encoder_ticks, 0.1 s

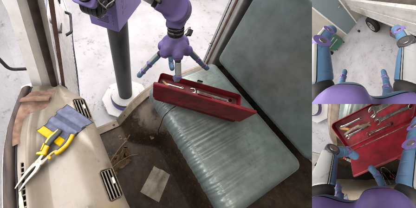R joints -4 146 110 -70 73 -121, 519 -450 207, 18 -16 -97, 45 -86 22, 45, tips 0 -33 163, 144 0 159, 0 32 163, -146 0 158. L joints 52 95 103 -147 114 -87, 473 685 491, 73 42 -54, 57 -80 15, 195, tips 0 110 179, 110 0 179, 0 -110 179, -110 0 179. Camera 580 -965 817, -11 49 -86, 93 35 8
2000,3705,3304,1252,2874,673,45,0,-33,163,144,0,159,0,32,163,-146,0,158,2643,3133,3218,379,3347,1054,195,0,110,179,110,0,179,0,-110,179,-110,0,179

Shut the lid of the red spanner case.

1973,3714,3258,1195,2946,626,45,0,-33,163,146,0,157,0,32,163,-146,0,158,2643,3132,3217,377,3347,1053,195,0,110,179,110,0,179,0,-110,179,-110,0,179
